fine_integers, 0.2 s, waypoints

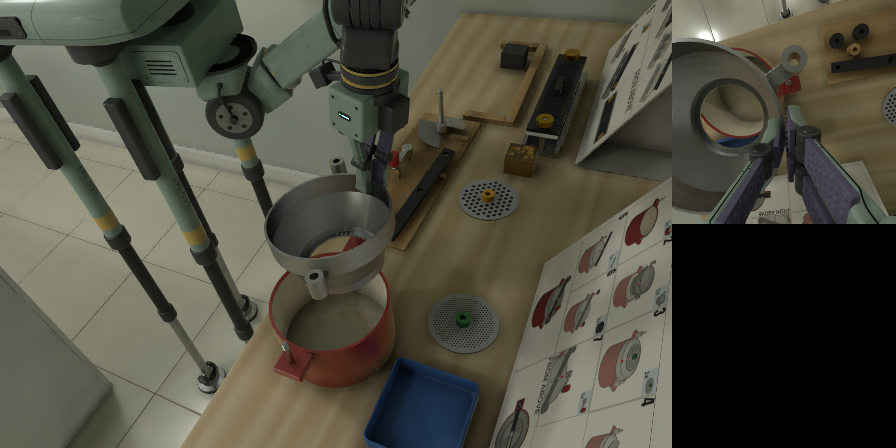R 573 -274 256, -12 -3 -99, 41 91 -8, 3. Base. Camera 766 -774 728, -32 63 -71, 94 30 -16
57298,-27387,25567,-6462,-29562,878,329,0,0,0

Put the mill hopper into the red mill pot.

54954,-33160,23404,-10173,-27922,-692,0,-22,38,0
